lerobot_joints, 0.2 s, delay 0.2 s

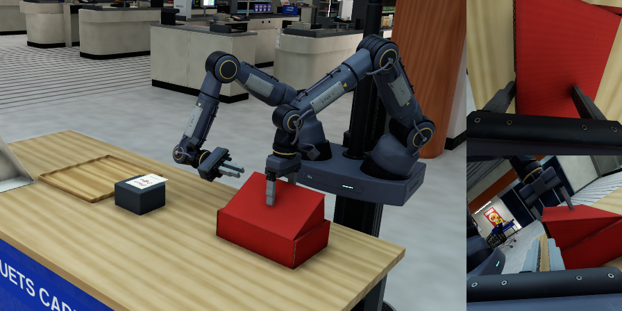R joints 21 55 -21 94 -113 -100 -132, 445 -202 140, 11 99 1, 88 -9 -47, 12. L joints -34 53 -10 80 -12 56 -61, 506 -20 131, 2 0 -100, 99 -10 1, 90. Torso joints 531. Base. Camera 1715 578 702, -80 -50 -32, -55 84 5
{"right_j1.pos": 20.6, "right_j2.pos": 55.3, "right_j3.pos": -21.4, "right_j4.pos": 93.5, "right_j5.pos": -113.4, "right_j6.pos": -100.0, "right_j7.pos": -131.8, "right_grip.pos": 11, "left_j1.pos": -34.0, "left_j2.pos": 53.3, "left_j3.pos": -10.2, "left_j4.pos": 79.9, "left_j5.pos": -12.0, "left_j6.pos": 56.4, "left_j7.pos": -61.5, "left_grip.pos": 82, "t1.pos": 530.8, "forward.pos": 0.0, "left.pos": 0.0, "turn_left.pos": 0.0}

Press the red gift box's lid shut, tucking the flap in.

{"right_j1.pos": 25.9, "right_j2.pos": 51.3, "right_j3.pos": -23.4, "right_j4.pos": 96.0, "right_j5.pos": -110.5, "right_j6.pos": -100.4, "right_j7.pos": -130.0, "right_grip.pos": 27, "left_j1.pos": -33.2, "left_j2.pos": 54.6, "left_j3.pos": -9.9, "left_j4.pos": 79.6, "left_j5.pos": -11.9, "left_j6.pos": 56.1, "left_j7.pos": -62.0, "left_grip.pos": 81, "t1.pos": 530.4, "forward.pos": 0.1, "left.pos": 0.0, "turn_left.pos": 0.0}
